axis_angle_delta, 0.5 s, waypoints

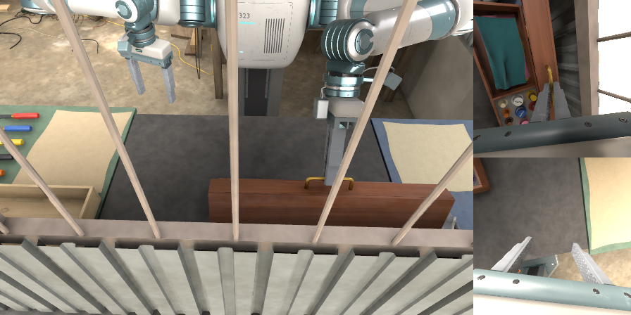R 421 -303 189, 0 0 -100, -35 -94 0, 90. L 751 126 254, 49 0 -87, 87 0 49, 8. Base. Camera 1144 -45 784, -64 -3 -77, -3 100 -1

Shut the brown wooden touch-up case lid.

right position: 0.0 0.0 0.0; rotation: 0.32 0.49 -0.81 0.3
left position: -5.9 0.0 -2.1; rotation: -0.54 -0.84 -0.09 0.4; gripper: 0.5
base: 0.1 0.0 0.0
